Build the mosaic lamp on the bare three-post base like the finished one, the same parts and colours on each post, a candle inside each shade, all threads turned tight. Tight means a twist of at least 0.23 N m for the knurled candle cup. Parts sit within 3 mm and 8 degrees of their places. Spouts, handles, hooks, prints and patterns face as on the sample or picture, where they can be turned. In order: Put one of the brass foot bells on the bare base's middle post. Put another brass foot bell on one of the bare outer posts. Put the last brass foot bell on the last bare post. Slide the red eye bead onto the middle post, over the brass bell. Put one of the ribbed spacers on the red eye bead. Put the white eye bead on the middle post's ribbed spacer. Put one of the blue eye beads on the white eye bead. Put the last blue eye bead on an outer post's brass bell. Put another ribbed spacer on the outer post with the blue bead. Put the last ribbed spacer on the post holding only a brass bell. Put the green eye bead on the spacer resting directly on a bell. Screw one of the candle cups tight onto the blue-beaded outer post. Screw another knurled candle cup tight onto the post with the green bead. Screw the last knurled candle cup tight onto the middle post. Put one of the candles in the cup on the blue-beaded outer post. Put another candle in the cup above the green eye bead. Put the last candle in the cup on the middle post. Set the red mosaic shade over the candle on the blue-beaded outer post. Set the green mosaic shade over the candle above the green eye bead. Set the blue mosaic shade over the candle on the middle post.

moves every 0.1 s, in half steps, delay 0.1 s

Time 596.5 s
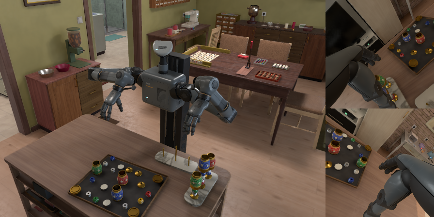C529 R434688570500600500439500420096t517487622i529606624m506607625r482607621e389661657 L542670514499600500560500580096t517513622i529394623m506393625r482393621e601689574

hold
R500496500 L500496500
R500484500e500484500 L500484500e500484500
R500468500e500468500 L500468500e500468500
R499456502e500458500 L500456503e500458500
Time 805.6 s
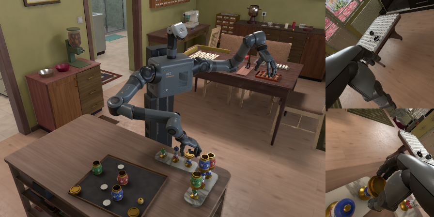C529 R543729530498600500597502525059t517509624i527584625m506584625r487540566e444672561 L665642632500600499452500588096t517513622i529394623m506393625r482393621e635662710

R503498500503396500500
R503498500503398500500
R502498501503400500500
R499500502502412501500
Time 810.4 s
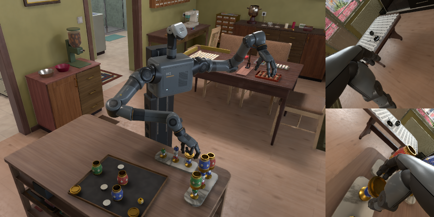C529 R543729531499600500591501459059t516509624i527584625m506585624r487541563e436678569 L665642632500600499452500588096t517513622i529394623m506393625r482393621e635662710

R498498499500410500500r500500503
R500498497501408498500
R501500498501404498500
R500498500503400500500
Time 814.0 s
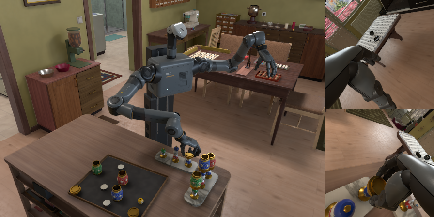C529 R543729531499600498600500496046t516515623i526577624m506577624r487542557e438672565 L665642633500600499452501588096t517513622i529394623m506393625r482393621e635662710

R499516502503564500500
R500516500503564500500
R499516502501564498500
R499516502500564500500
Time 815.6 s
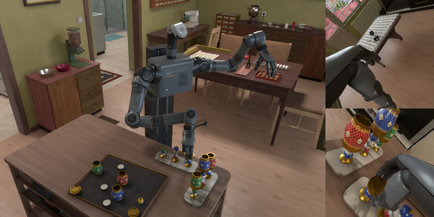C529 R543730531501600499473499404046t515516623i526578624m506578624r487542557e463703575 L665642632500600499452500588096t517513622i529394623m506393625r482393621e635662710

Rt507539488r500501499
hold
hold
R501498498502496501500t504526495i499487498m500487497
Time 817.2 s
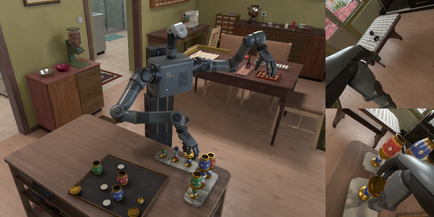C529 R543729531498600500570502428060t517509624i527585625m506585625r487541564e441689573 L665642632500600499452500588096t517513622i529394623m506393625r482393621e635662710

R498498499503416497500
R498498499503428497500
R500498497501442498500
R500500497500468500500
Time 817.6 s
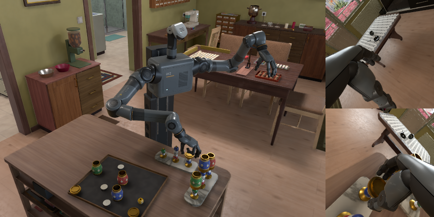C529 R543729531498600500599501483059t517509624i527585625m506584625r487540566e437676567 L665642632500600499452500588096t517513622i529394623m506393625r482393621e635662710

R500500500501490498500
hold
R498500499500500500500
hold
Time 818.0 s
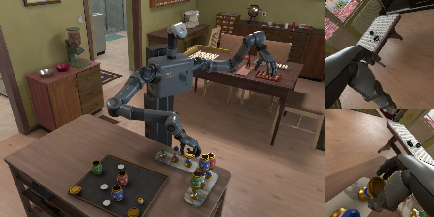C529 R543729531499600500599501488059t517509624i527585625m506584625r487540566e437675567 L665642632500600499452500588096t517513622i529394623m506393625r482393621e635662710

R500500500t500503500i500497500m500497500
R500500500500502500500t500505500i500495500m500495500
R500500500498506499500m500495500
Rt500504500i500495500m500495500
Rt500504500i500495500m500495500
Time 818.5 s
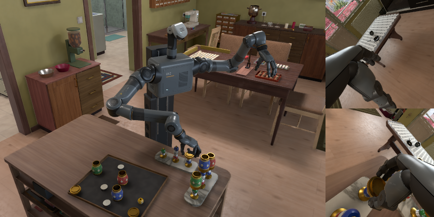C529 R543729531499600499599501486052t517512624i527580625m506580625r487540566e437675567 L666642632500600499452500588096t517513622i529394623m506393625r482393621e635662710

R498506499t500499500i500499500m500500499
R498512499t501513498i500494499m500493498r500500499
R497514500t502529494i499487498m500487496r500500497
R497514500t503539489i499481496m500481495
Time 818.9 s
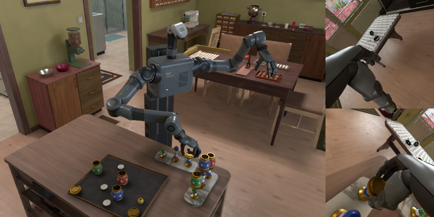C529 R543730531500600499599500485048t517514623i526578625m506578624r487540566e437676567 L666642632500600499452500588096t517513622i529394623m506393625r482393621e635662710

Rm500482495r500500497
R500514500502504501500t504539489i498480496m500480495r500500497
R500514500502512501500
R498514499502520501500r500500497
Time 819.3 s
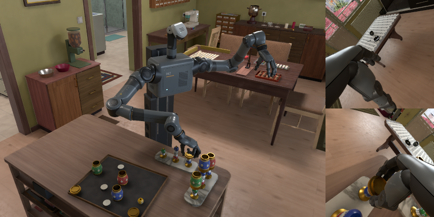C529 R543730531500600499599500484046t516515623i526577624m506578624r487540562e437676567 L665642632500600499452501588096t517513622i529394623m506393625r482393621e635662710

R498516499502532501500
R497516500502542501500t505539488r500501497
R497516500502550501500
R498516499502556501500
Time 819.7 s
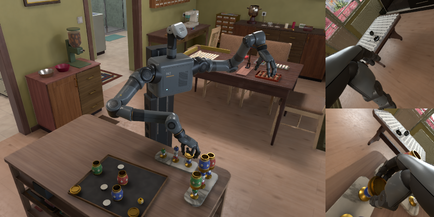C529 R543730531500600499593500463046t515515623i526577624m506577624r487541559e436680569 L665642632500600499452500588096t517513622i529394623m506393625r482393621e635662710

R498516499502558501500t506539488r500501498
R498518499502560501500
R497516500502560501500
R499516502502558501500
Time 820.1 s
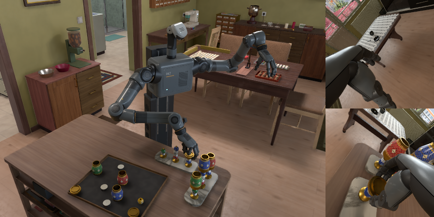C529 R543730531500600499569500428046t516515623i526577624m506577624r487542557e439689573 L665642632500600499452500588096t517513622i529394623m506393625r482393621e635662710

R500518500502558501500
R500518500502558501500
R498516499502558501500
R500516500502560501500
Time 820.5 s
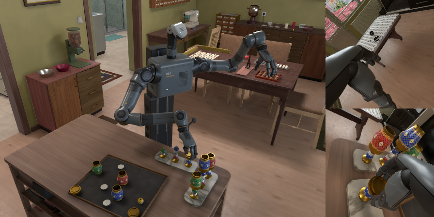C529 R543730531500600499527499404046t516515623i526577624m506578624r486542556e451699576 L665642632500600499452501588096t517513622i529394623m506393625r482393621e635662710

R500516500502560501500
R500516500502558501500
R500516500502550501500
R499516502502540501500
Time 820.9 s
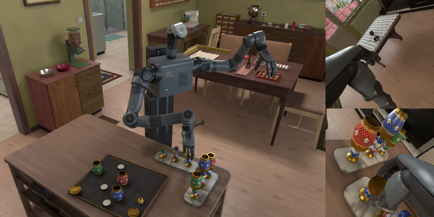C529 R543730531500600499489499401046t515515623i526577624m506578624r487542556e460703577 L665642632500600499452500588096t517513622i529394623m506393625r482393621e635662710

R497516500502524501500
Rt508539488r500501500
hold
hold
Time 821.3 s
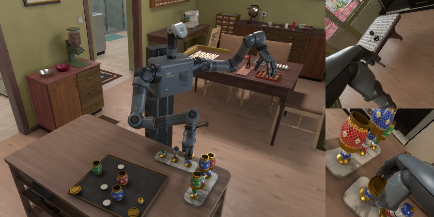C529 R543730530500600499471499404045t515516623i526577624m506578624r486542556e466705578 L666642632500600499452500588096t517513622i529394623m506393625r482393621e635662710

R500502497500500500500
hold
hold
hold
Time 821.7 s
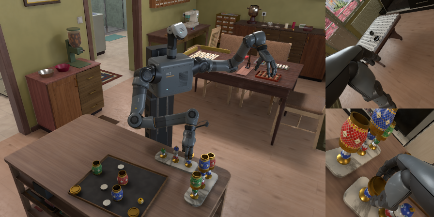C529 R543730530500600499472499404046t515515623i526577624m506578624r486543556e466705578 L665642632500600499452500588096t517513622i529394623m506393625r482393621e635662710

hold
R498498499502498501500t506528494i499486498m500486497
R498492499503494500500t502508499i500496499m500496499
R500492500501490498500t499499500i500501500m500501500
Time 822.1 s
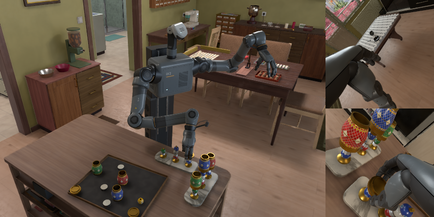C529 R543730530499600500473500404046t517515623i526578625m506578625r486543556e465705577 L666642632500600499452500588096t517513622i529394623m506393625r482393621e635662710

R500494500498486499500t499499500i500501500
R499494502500478500500t499499500i500502500m500502500
R499496502500464500500t499499500i500502500m500502500
R500500500500442500500t500494500i501506500m500506500r500499502
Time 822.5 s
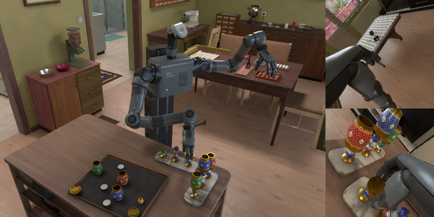C529 R543729530500600500488500401052t516512624i527580625m506580625r486543556e462704577 L666642632500600499452500588096t517513622i529394623m506393625r482393621e635662710

R497502500500422500500i501506500m500507500r500498506e423464494
R497500500501412498500t501497500i500504500m500504500r500497507
R499500502501412498500t501501500i500499500m500499500r500498506
R499500502500426497500i500499500m500498500r500499505
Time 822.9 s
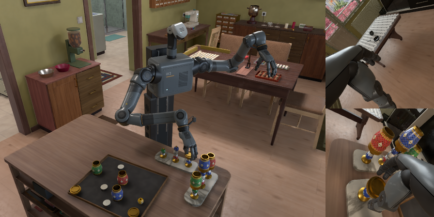C529 R543729530499600500552500415061t516508624i527585625m506586625r487540563e444695575 L665642632500600499452500588096t517513622i529394623m506393625r482393621e635662710

R500500500500442497500i500499500r500500503
R500498500500466500500
hold
hold
